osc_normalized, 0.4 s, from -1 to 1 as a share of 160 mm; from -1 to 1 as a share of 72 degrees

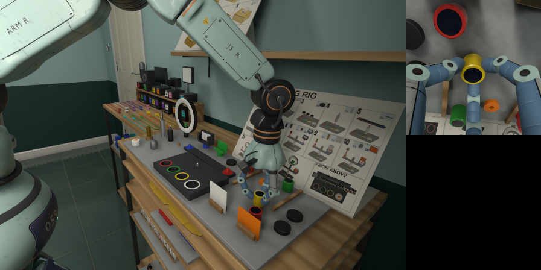R 563 -124 862, 0 0 -100, 1 100 0, 23, tips 0 -20 146, 17 10 146, -16 10 146. Base. Camera 281 -512 1195, 30 89 -35, 95 -32 1

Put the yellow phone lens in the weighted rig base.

[-0.143, 0.142, 0.254, 0.000, 0.000, 0.000, 0.88, 0.000, 0.000, 0.000, 0.000, 0.000, 0.000, -0.001, -0.006, 0.003, 0.000, 0.000, 0.000]
